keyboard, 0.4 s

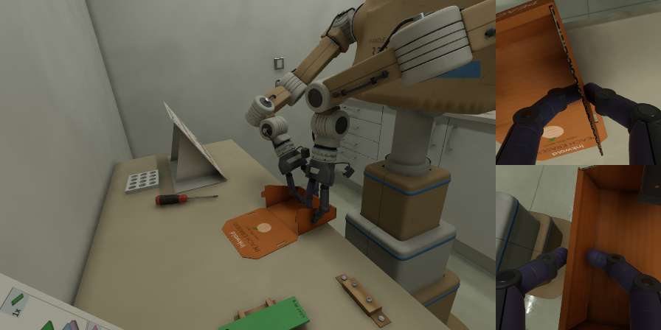R 147 403 643, 38 82 -44, -84 10 -54, 15, tips 0 -16 145, 0 16 146. L 126 392 537, -22 96 -19, 25 -14 -96, 0, tips 0 12 144, 0 -1 145. Base. Camera 1287, -4 40 92, 100 10 0

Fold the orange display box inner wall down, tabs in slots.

R> w1 x15 thumb 0 4 -1 index 0 -5 -1
